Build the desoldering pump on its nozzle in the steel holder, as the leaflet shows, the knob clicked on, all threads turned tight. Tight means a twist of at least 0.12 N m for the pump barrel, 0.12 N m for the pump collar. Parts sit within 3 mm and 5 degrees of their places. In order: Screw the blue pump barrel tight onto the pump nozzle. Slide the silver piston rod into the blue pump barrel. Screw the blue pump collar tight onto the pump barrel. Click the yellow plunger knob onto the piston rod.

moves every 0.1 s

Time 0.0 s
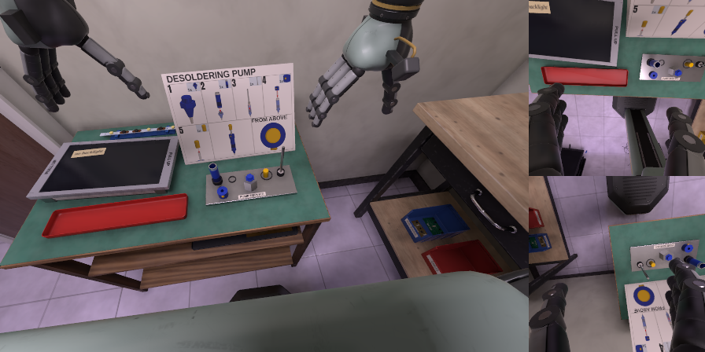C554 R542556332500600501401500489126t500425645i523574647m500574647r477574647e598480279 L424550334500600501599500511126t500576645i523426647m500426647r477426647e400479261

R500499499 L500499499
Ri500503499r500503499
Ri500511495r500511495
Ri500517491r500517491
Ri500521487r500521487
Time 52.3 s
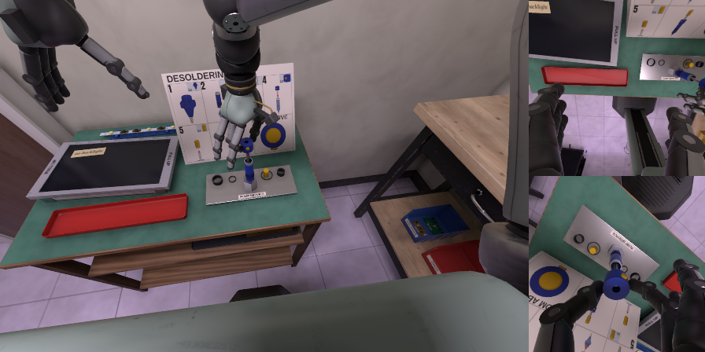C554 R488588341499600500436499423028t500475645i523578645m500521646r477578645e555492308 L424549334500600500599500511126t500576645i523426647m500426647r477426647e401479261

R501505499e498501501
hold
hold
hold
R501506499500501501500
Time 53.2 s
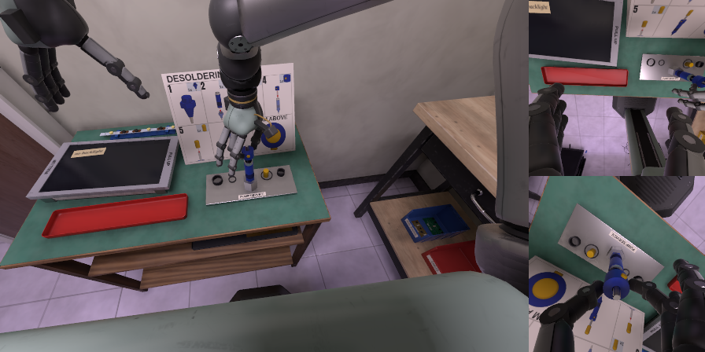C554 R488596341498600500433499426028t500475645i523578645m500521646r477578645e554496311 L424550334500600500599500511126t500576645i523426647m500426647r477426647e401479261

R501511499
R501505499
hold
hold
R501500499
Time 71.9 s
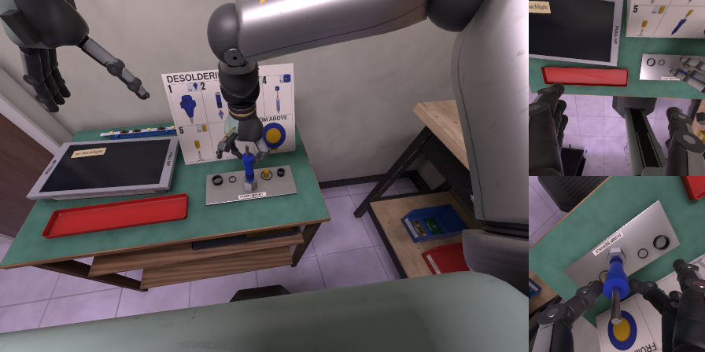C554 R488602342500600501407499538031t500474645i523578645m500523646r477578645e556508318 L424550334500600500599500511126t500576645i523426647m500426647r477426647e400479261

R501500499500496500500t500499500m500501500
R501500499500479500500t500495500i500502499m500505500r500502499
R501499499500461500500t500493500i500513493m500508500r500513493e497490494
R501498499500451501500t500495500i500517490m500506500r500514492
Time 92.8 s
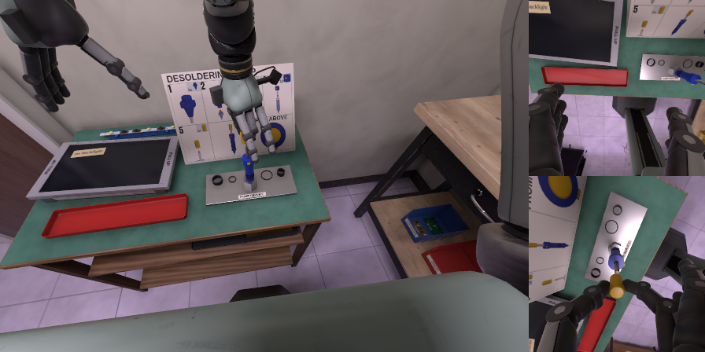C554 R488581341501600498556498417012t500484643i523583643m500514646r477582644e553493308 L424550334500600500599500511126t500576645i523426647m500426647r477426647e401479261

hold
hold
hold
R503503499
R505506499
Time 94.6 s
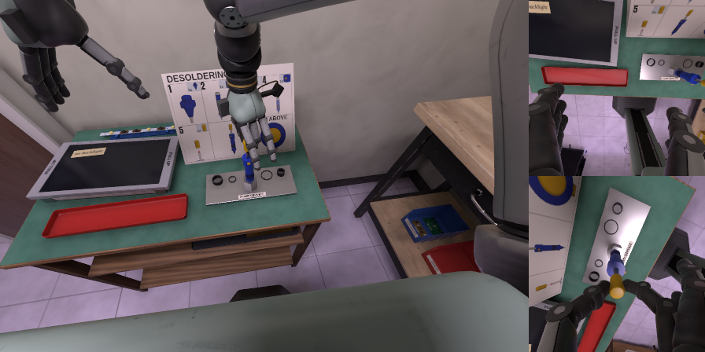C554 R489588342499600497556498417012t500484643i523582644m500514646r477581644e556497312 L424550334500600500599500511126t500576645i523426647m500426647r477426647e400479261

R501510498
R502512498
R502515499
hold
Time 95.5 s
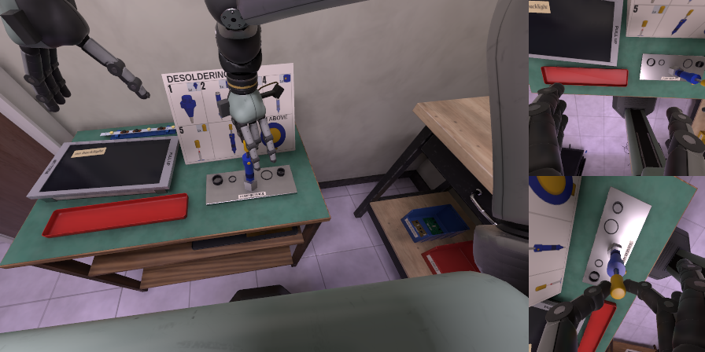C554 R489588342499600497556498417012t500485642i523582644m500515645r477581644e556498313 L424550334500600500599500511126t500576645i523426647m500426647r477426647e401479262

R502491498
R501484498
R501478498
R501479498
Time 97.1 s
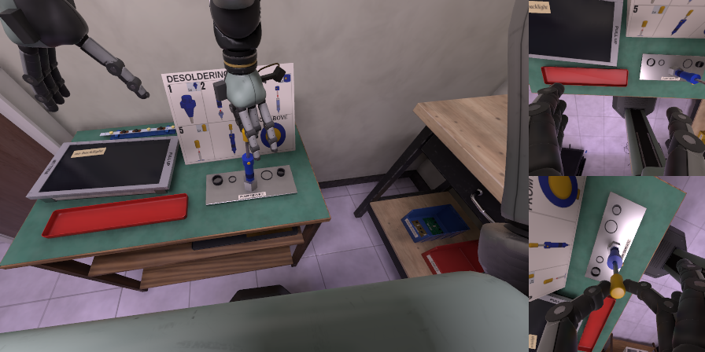C554 R489579342499600497556498417012t500485643i523582644m500514645r477581644e556493309 L424550334500600500599500511126t500576645i523426647m500426647r477426647e401479261

hold
hold
R501507499
R500515499499500500500
R500518499
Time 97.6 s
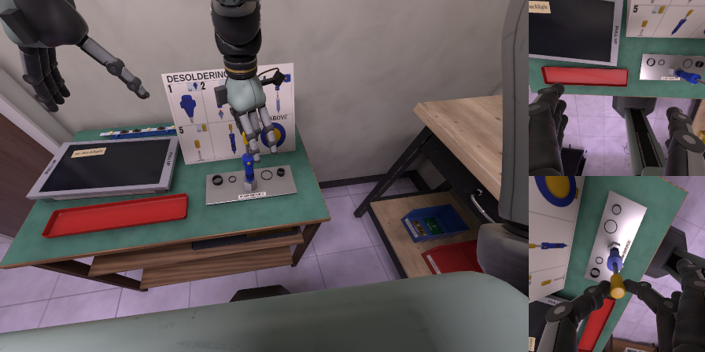C554 R489582342499600496556497417012t500485643i523582644m500514645r477581644e556495310 L424549334500600500599500511126t500576645i523426647m500426647r477426647e401479261

R500516500499500500500
R501512499
R501507499499500500500
R501503499
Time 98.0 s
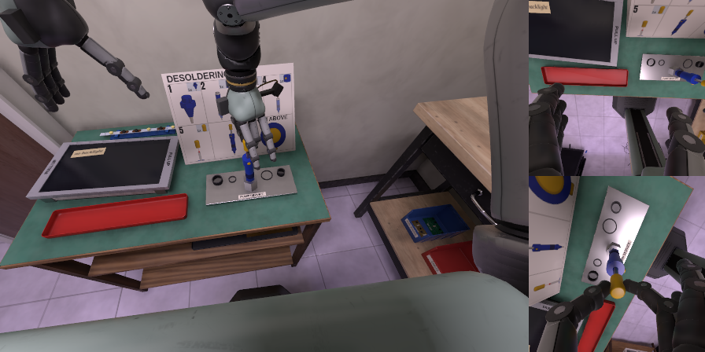C554 R489588342500600495556496417012t500485643i523582644m500514645r477581644e555498312 L424550334500600500599500511126t500576645i523426647m500426647r477426647e401479261

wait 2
Rt500521490i500499500m500466481
Rt500507497m500487495
Rt500499500i500501500m500499500
Ri500501500m500501500
hold
Rt500499500
Rt500497500m500501500
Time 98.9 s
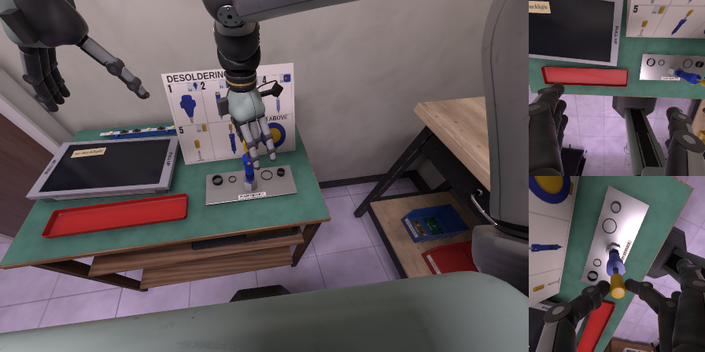C554 R489588342500600495556496417018t500482643i523582644m500517646r477581644e555498312 L424550334500600500599500511126t500576645i523426647m500426647r477426647e401479261

Rt500492501i500507496m500507500r500507496
Rt500490501i500511493m500509500r500513492
Rt500493501i500512493m500507500r500517489
Rt500497501i500511492m500503500
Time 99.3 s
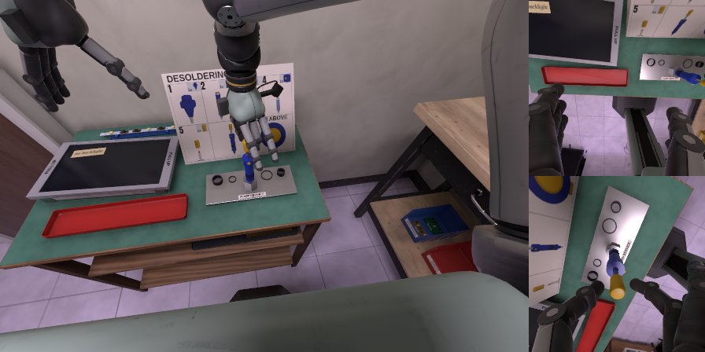C554 R489588342500600495556496417033t500474644i523592638m500525646r477595636e555498312 L424550334500600500599500511126t500576645i523426647m500426647r477426647e401479261

Rt500499501i500510492r500509492
R501497499i500508493r500505495
R501487499i500506495r500504496e496491494
R501475499r500502498
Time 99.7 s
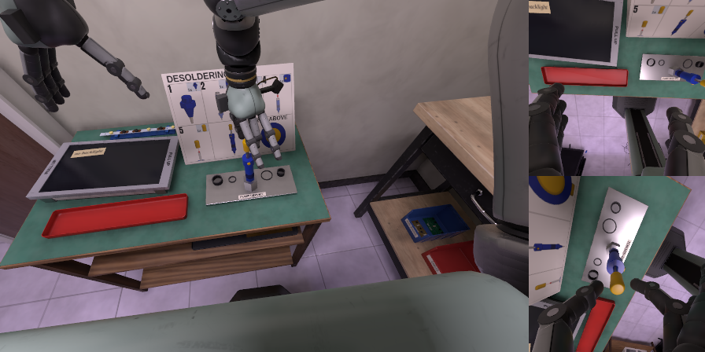C554 R489585342500600495556496417034t500473645i523602630m500525646r477598633e555497311 L424550334500600500599500511126t500576645i523426647m500426647r477426647e400479261

R501464499
R501458499e490475478
R501461499r500502498e488476477
R501468498
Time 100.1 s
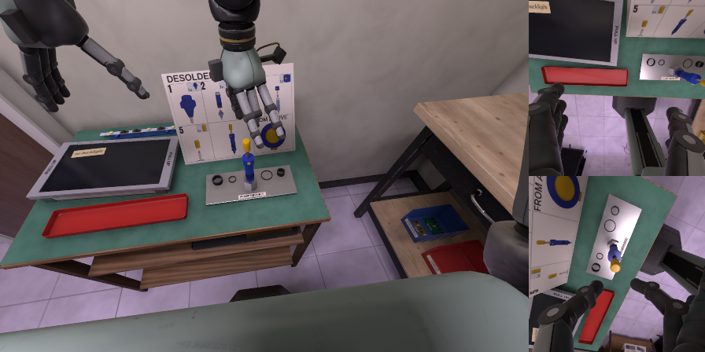C554 R489568342500600495556496417034t500473645i523603629m500525646r477596635e553487303 L424550334500600500599500511126t500576645i523426647m500426647r477426647e401479261

R501482499r500503497
hold
R501500500r500505496
hold
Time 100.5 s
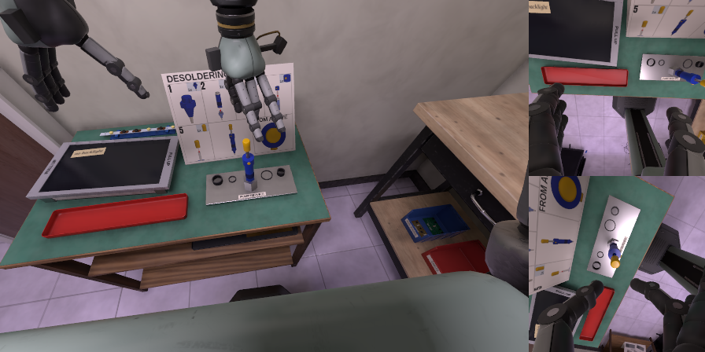C554 R489566342500600495556496417034t500473645i523603629m500525646r477596635e552485301 L424550334500600500599500511126t500576645i523426647m500426647r477426647e401479261

hold
Rr500504496
Rr500504496
hold
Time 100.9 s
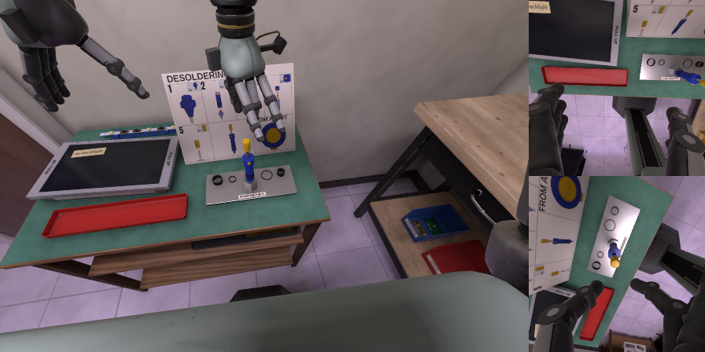C554 R489566342500600495556496417034t500473645i523603629m500525646r477599633e552485301 L424549334500600500599500511126t500576645i523426647m500426647r477426647e401479261

hold
hold
hold
hold
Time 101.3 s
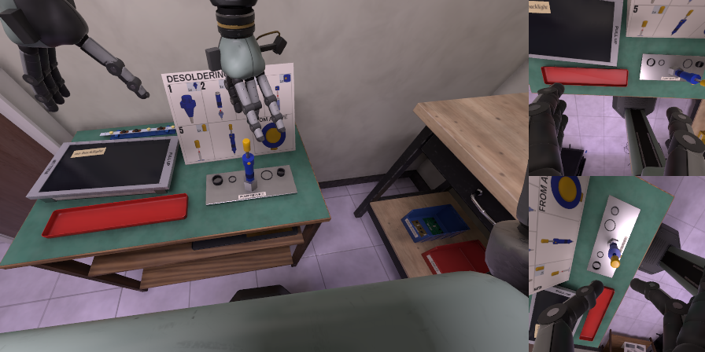C554 R489566342500600495556496417034t500473645i523603629m500525646r477599633e552485301 L424550334500600500599500511126t500576645i523426647m500426647r477426647e401479261

hold
hold
hold
hold
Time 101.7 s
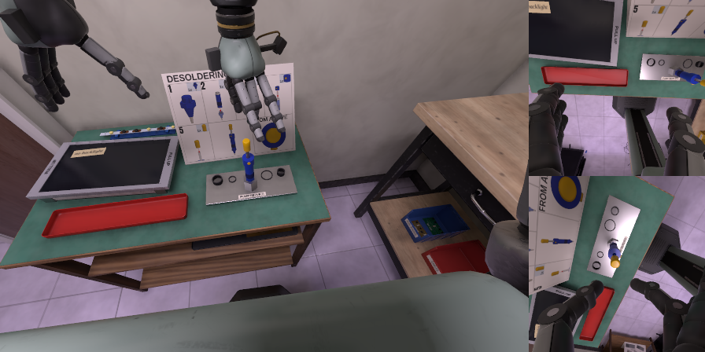C554 R489566342500600495556496417034t500473645i523603629m500525646r477599633e552485301 L424550334500600500599500511126t500576645i523426647m500426647r477426647e401479261

done
